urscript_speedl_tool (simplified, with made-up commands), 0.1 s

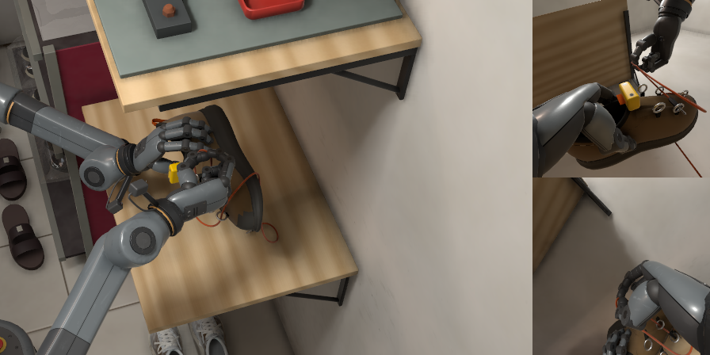R -29 1200 927, 5 9 99, 100 2 -5, 0, tips 17 40 107, 24 48 108, 6 45 63, -14 42 56. L -47 1332 1016, 99 8 -7, -8 100 0, 58, tips 17 -9 124, 27 -81 125, 6 -86 125, -16 -88 121. Camera 1558, 4 81 59, 100 -5 0

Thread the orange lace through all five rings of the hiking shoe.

right: speedl(in_tool([-0.057, 0.000, 0.006, 0.00, 0.00, 0.00]), a=5)
right: rq_move(255)
right: set_thumb([0.000, 0.000, 0.000])
right: set_index([0.000, 0.000, 0.000])
right: set_middle([0.000, 0.000, 0.000])
right: set_ring([0.000, 0.000, 0.000])
left: speedl(in_tool([0.000, 0.000, 0.000, 0.00, 0.00, 0.00]), a=5)
left: rq_move(142)
left: set_thumb([0.000, 0.000, 0.000])
left: set_index([0.000, 0.000, 0.000])
left: set_middle([0.000, 0.000, 0.000])
left: set_ring([0.000, 0.000, 0.000])
